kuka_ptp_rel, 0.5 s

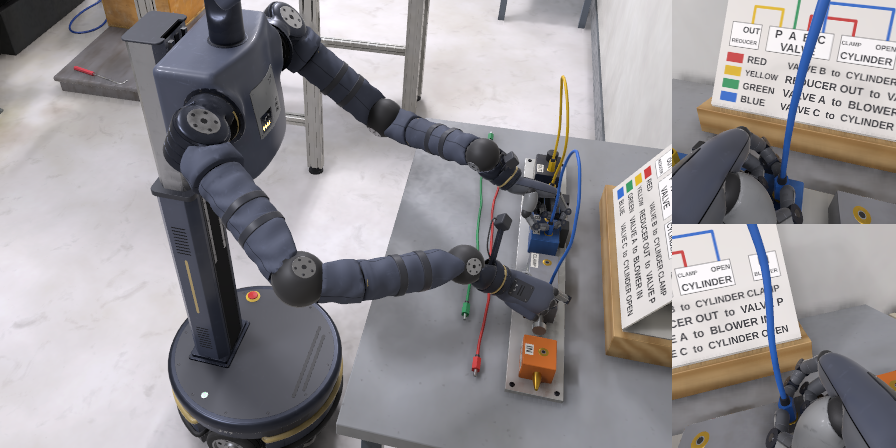R joints 65 36 -77 72 34 -29 101, 751 -167 61, 38 61 -69, 88 -46 7, 2, tips 20 35 104, 20 59 107, 6 45 62, -10 43 56, -22 42 50. L joints 48 6 -41 68 6 -52 86, 747 11 66, 39 -56 -73, -86 -50 -8, 2, tips 21 -35 106, 18 -59 108, 6 -45 63, -10 -43 56, -22 -42 51. Torso joints 703. Base. Camera 596 -1118 1057, -21 71 -68, 96 27 -1

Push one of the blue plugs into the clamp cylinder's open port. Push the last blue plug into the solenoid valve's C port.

R: PTP_REL {A1 0.63, A2 0.58, A3 0.30, A4 1.21, A5 0.64, A6 -1.05, A7 -0.38}
R: GRIP(0.0)
L: PTP_REL {A1 0.39, A2 0.04, A3 0.27, A4 1.05, A5 0.25, A6 -1.27, A7 -0.26}
L: GRIP(0.0)
